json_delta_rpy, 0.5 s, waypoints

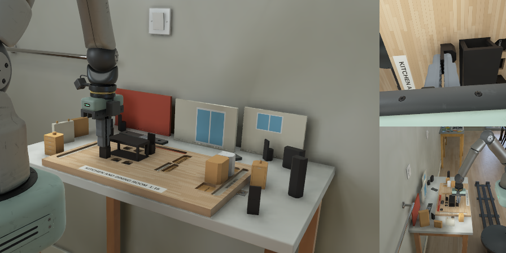R 474 156 64, 0 0 -100, 100 0 0, 4. Base. Camera -236 -490 360, 85 46 -25, 49 -87 5

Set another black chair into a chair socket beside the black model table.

{"arm": {"position": {"x": 0.0, "y": 0.1, "z": -1.0}, "grip": 0.17}, "base": {"forward": 0.0, "left": 0.3, "turn_left": 0.0}}
